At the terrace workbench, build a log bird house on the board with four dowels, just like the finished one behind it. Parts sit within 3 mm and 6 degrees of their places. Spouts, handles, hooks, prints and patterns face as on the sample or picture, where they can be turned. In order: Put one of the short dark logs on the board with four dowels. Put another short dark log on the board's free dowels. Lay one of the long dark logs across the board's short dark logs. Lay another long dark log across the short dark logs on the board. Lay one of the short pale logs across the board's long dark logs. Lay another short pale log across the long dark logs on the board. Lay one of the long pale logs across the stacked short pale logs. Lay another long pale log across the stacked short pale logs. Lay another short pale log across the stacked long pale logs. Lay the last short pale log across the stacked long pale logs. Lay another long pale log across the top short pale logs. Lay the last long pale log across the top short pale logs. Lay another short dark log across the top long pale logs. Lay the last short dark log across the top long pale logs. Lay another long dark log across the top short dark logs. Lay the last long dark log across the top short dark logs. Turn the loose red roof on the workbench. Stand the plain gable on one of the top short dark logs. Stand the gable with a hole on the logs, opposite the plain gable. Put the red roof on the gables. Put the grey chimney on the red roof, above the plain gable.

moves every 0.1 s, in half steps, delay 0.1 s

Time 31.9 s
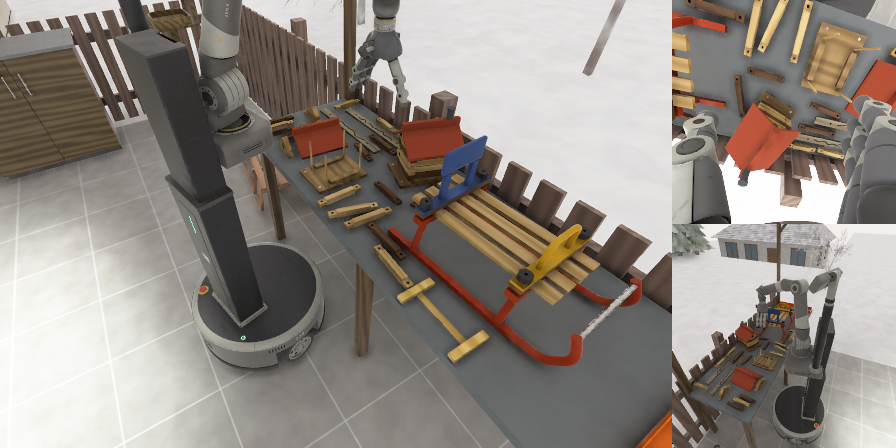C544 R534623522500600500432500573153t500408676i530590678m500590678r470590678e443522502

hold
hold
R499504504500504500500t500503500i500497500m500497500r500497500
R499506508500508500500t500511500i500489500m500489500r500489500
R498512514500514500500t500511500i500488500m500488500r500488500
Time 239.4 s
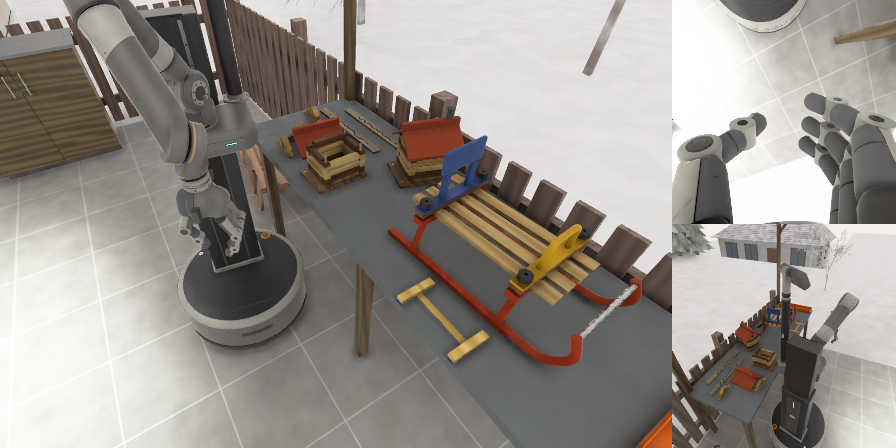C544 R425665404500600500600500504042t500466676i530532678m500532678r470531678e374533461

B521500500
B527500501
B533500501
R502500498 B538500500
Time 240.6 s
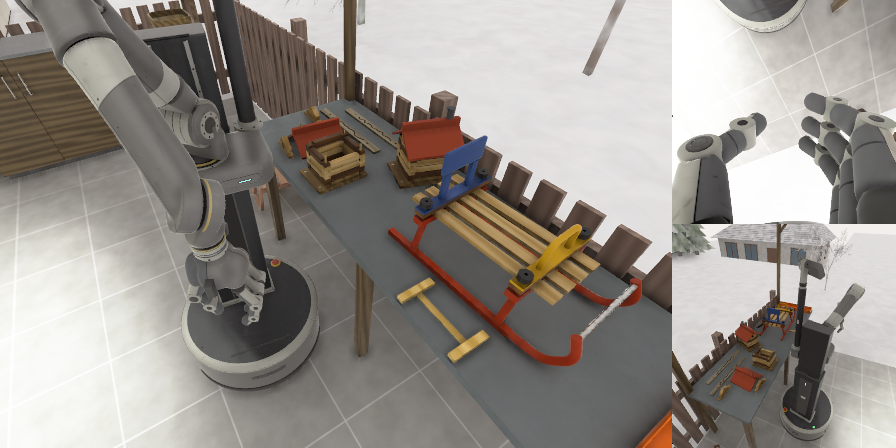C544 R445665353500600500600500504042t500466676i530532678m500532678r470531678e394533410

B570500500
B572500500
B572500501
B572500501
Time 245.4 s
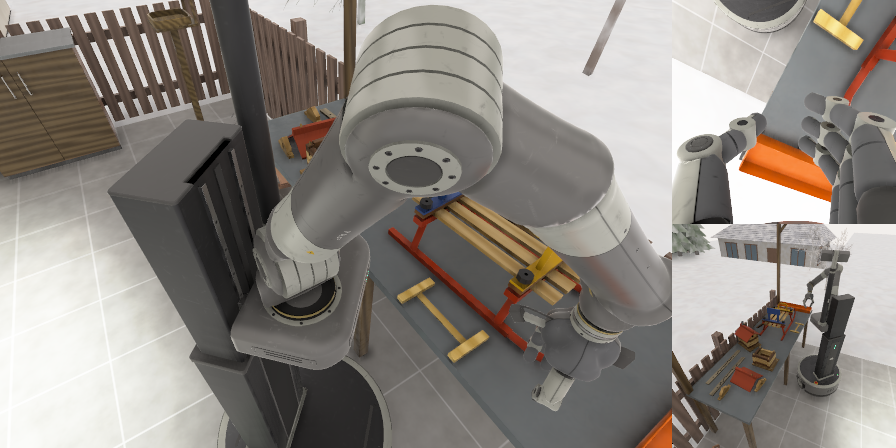C544 R595665320500600500553500585042t500466676i530532678m500532678r470531678e519533309

R502500502 B558504569
B554503564
B548503556
B540502547
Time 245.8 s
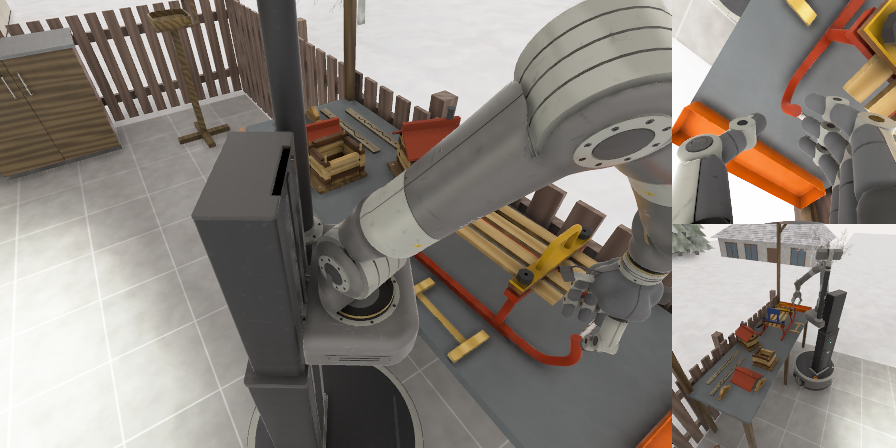C544 R624665344500600500534500594042t500466676i530532678m500532678r470531678e553533317

B529501534
R496498497 B518501521
hold
R499498496
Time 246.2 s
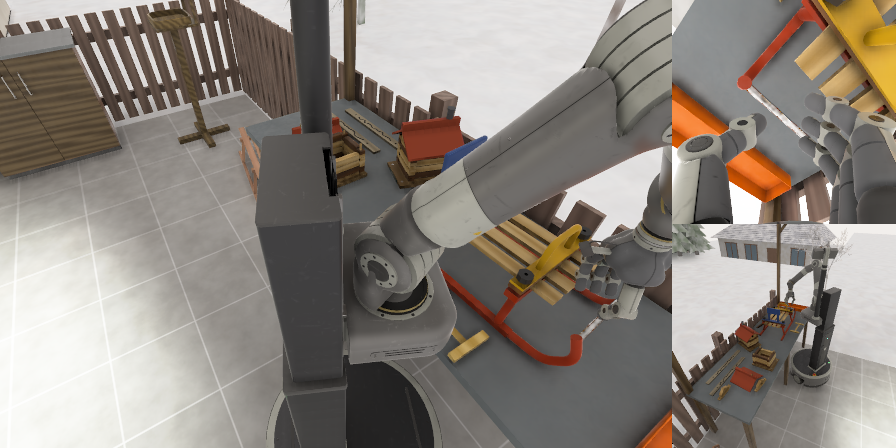C544 R638665359500600500523500597042t500466676i530532678m500532678r470531678e570533324

hold
R500500500
hold
hold
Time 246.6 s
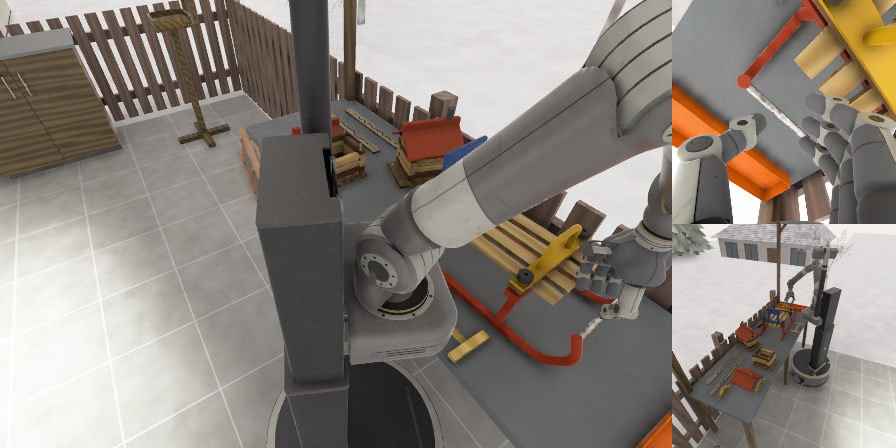C544 R638665358500600500523500597042t500466676i530532678m500532678r470531678e570533324

hold
hold
R505496505500502500500
R512490514500504500500
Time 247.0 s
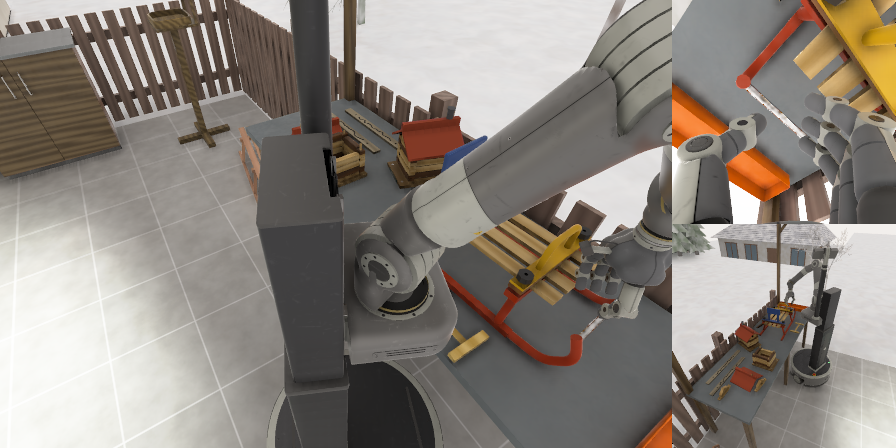C544 R638665359500600500523500597042t500466676i530532678m500532678r470531678e570533324

R523484525500506500500
R533476535500510500500
R546466549500514500500
R552460560500516500500
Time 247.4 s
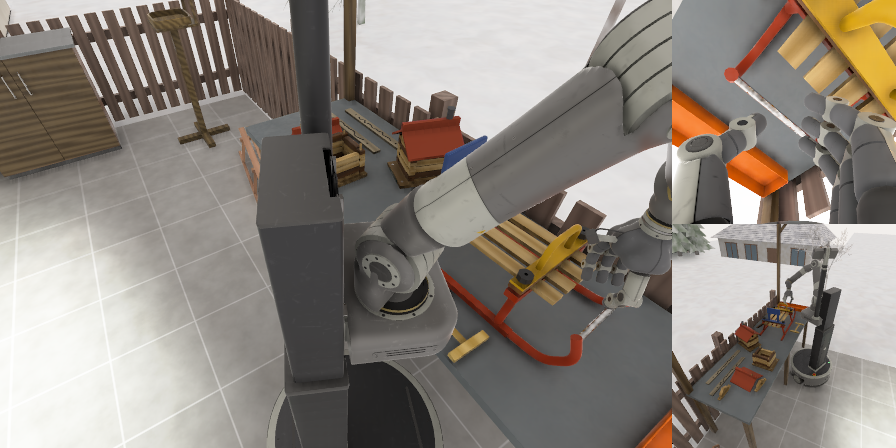C544 R643661364500600500528500596042t500466676i530532678m500532678r470531678e572533327

R555458568500518500500
R554460574500520500500
R551474582500522500500
R548492588500524500500
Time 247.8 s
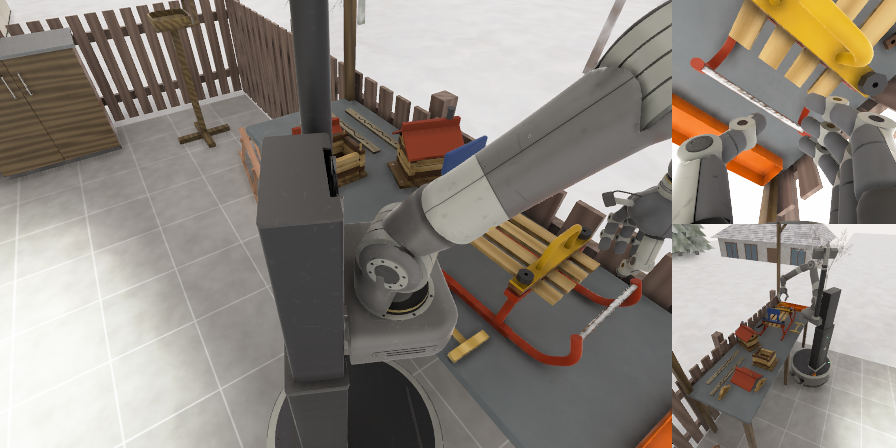C544 R654652378500600500541500591042t500466676i530532678m500532678r470531678e580537334

R544506591500526498500
R535512594500526498500e548536547
R525514596500524498500
R519516598500524498500
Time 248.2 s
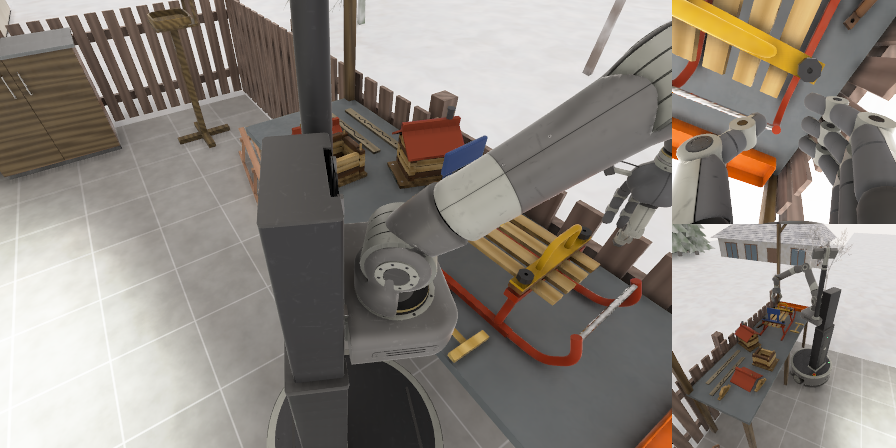C544 R664653398499600500558501581042t500466676i530532678m500532678r470531678e591544345

R510514598500526498500
R502514601502526498500
R492518600502526498500
R485524595500524498500
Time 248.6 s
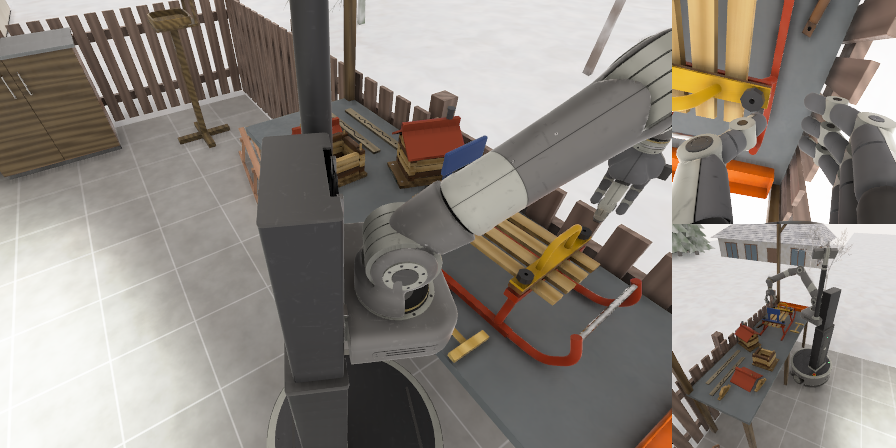C544 R666656421499600500573501568042t500466676i530532678m500532678r470531678e598551359

R480536588500522498500
R475552579502520500500e515536549
R472564573502518500500e516538545
R470566569500518498500e512536546
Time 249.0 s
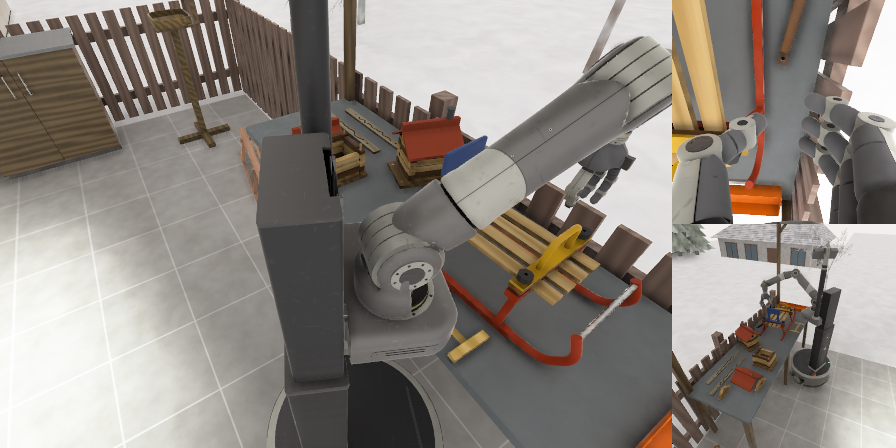C544 R662664440499600500584501554042t500466676i530532678m500532678r470531678e601559372

R466566568500516498500
R462566567502516498500
R463562563502516498500
R461556559502514500500
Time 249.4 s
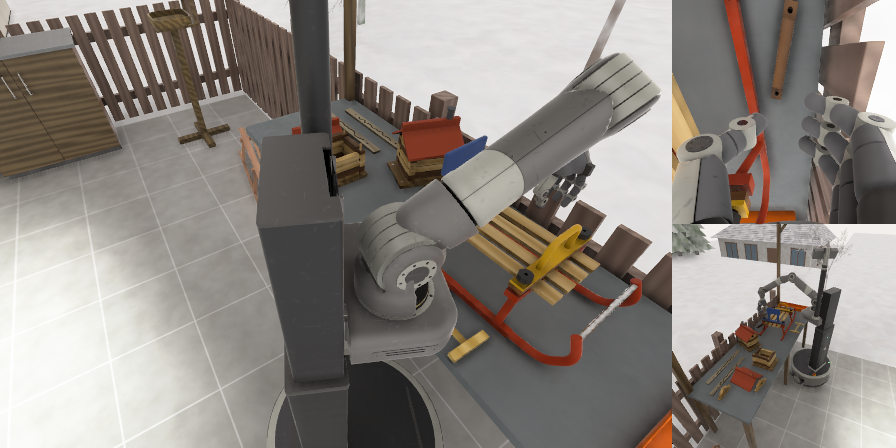C544 R655679455500600500590500543042t500466676i530532678m500532678r470531678e603567383

R467546550500512500500
R473536537500510498500
R481522524502506498500
R488512512
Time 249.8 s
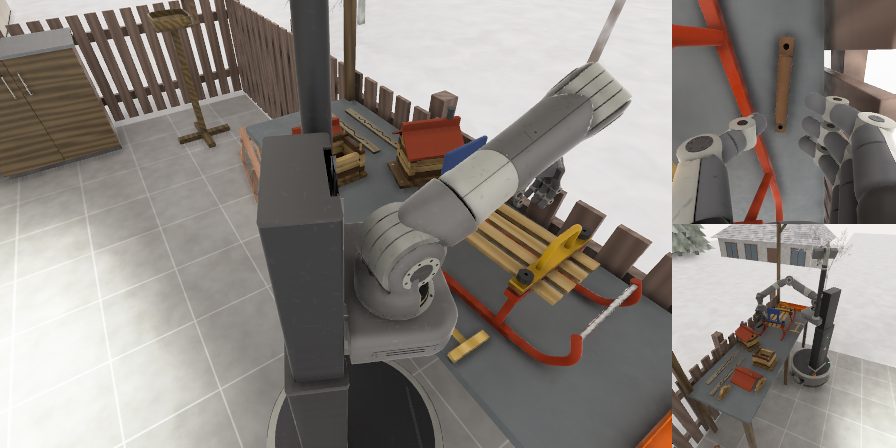C544 R647690467500600499594500534042t500466676i530532678m500532678r470531678e602573393

R495506505500502500500
hold
hold
hold
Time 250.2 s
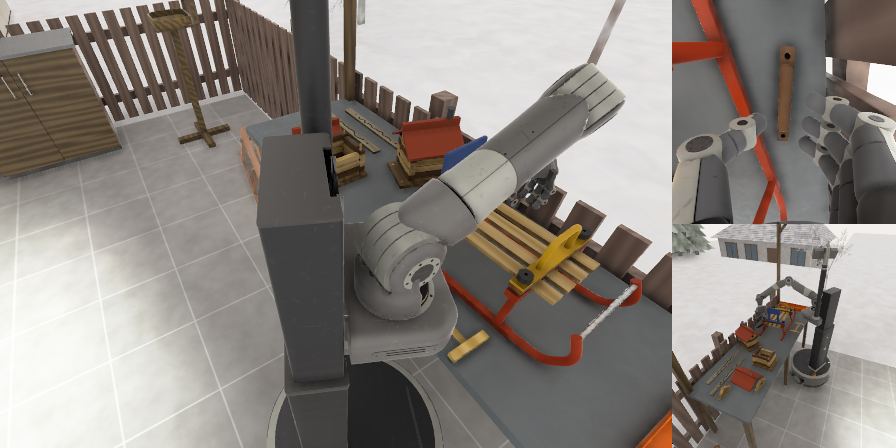C544 R646692469500600500595500532042t500466676i530532678m500532678r470531678e602574394

hold
hold
R500510500t500501500
R502526500t500508498i500497499m500496499r500496499
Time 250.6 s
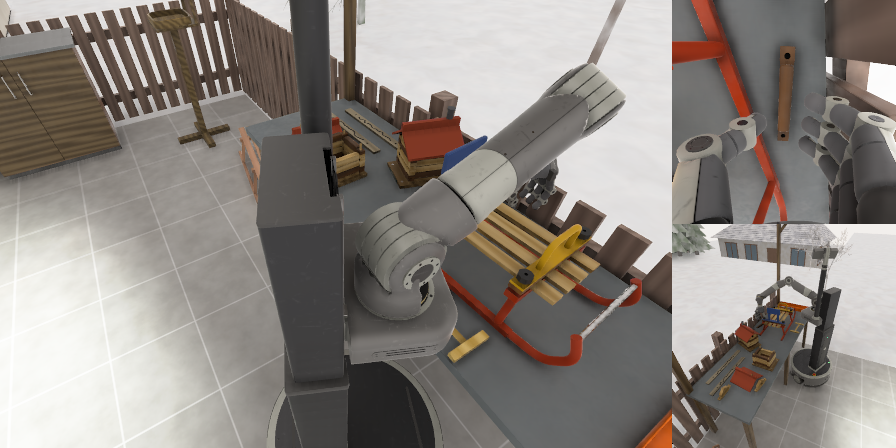C544 R646692469500600500595500532042t500466676i530532678m500532678r470531678e602574394

R502550498500498500500t500503500i500497500m500497500r500497500
R502566498t500507498m500496499r500497499
R500570498t500515495i500492498m500492498r500492498
R500564500t500501500i500499500m500499500r500499500
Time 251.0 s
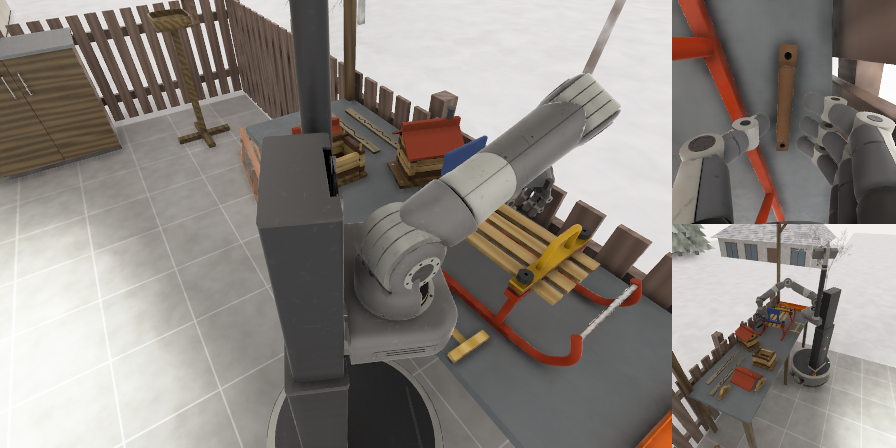C544 R646702468500600500594500533035t500471675i530529678m500529678r470529678e604580396

R500546500t500507499i500496500m500496500r500496500e512534504
R498528500t500492503i500502502m500503502r500503502
R500512500i500501501m500502501r500502501
R500502500
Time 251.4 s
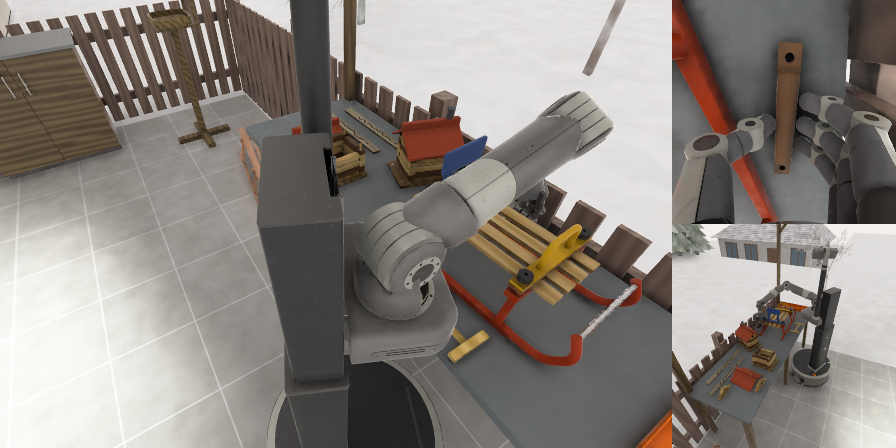C544 R646713468500600499595500533025t500477674i530526678m500525677r470525677e606588397

hold
hold
Rt500504500i500496500m500496500r500496500
Rt500507500i500493500m500493500r500493500
Rt500506498i500496499m500497499r500497499
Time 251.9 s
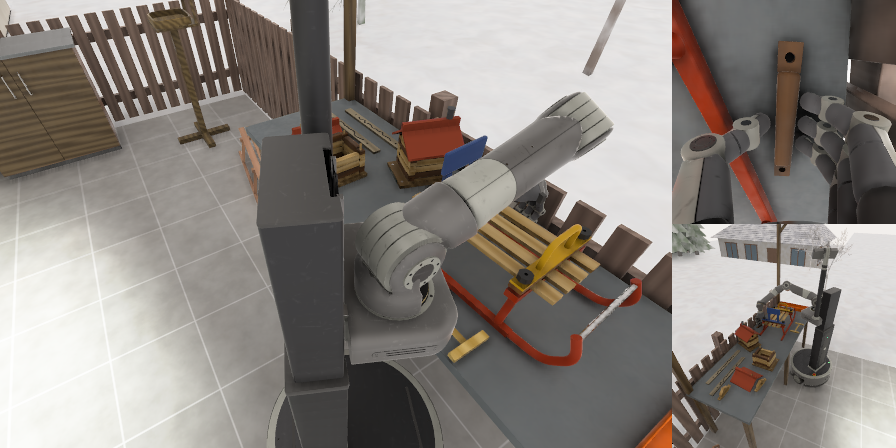C544 R646713468500600500594500533033t500471676i530527678m500527678r470527678e606588397

Rt500502500i500497500m500497500r500498500
Rt500504500i500495500m500495500r500496500
Rt500503501i500496500m500496500
Rt500499501i500495500m500495500r500496500
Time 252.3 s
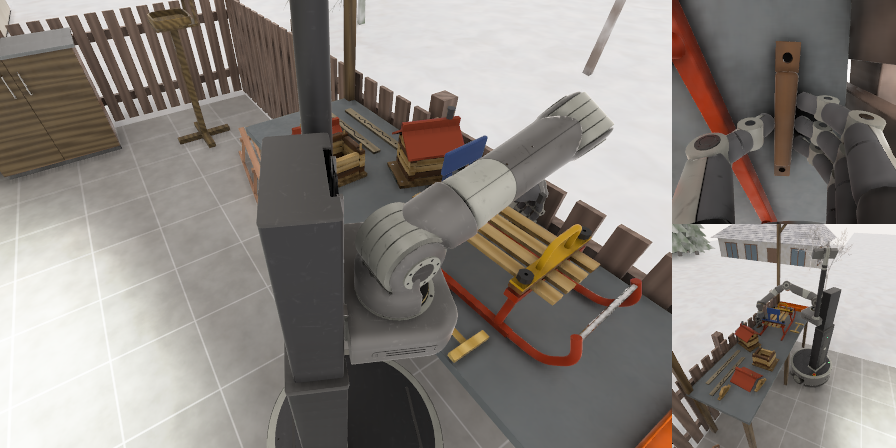C544 R646713468500600500595500533022t500476675i530521678m500522678r470522678e606588397

Rt500506498i500497499m500497499r500497499
Rt500517493i500492497m500492497r500493497
Rt500527488i500488495m500488495r500488495
Rt500526488i500487495m500487495r500488495
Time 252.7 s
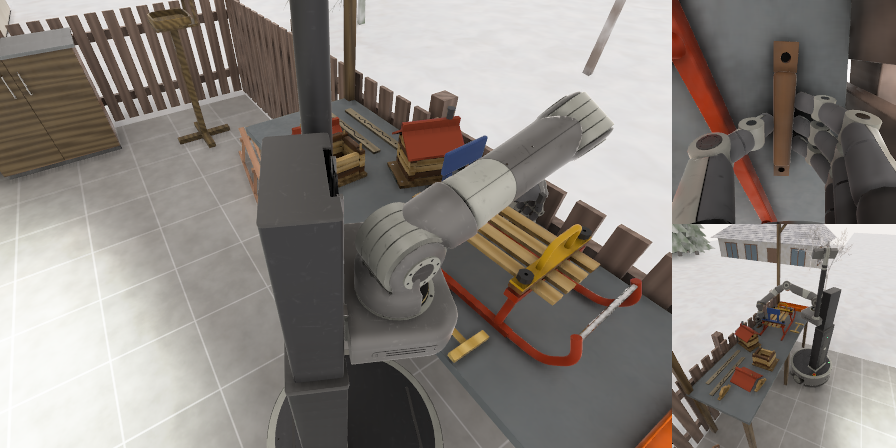C544 R646713468500600500595500533018t500478675i530519678m500519678r470520678e606588397

Rt500526488i500486495m500486495r500486495
hold
hold
R500490500
R500476500
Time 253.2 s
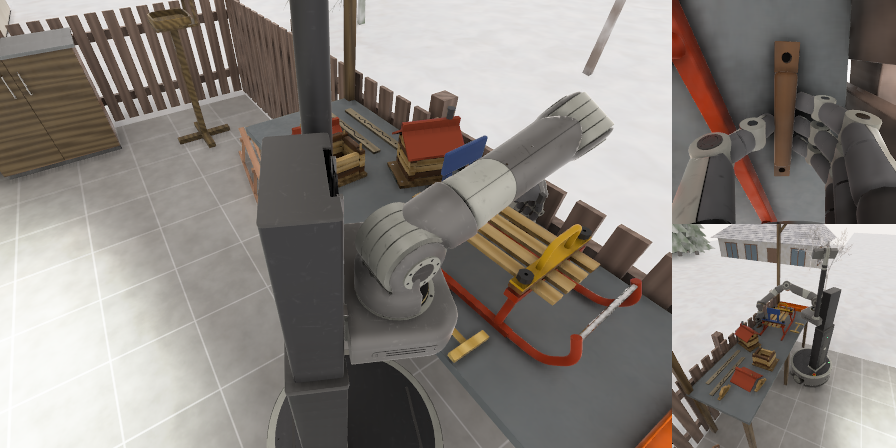C544 R646713468500600500594500533017t500479675i530519678m500519678r470520678e606588397

R498454500
R496436501
R494416503500496500500
R487404504
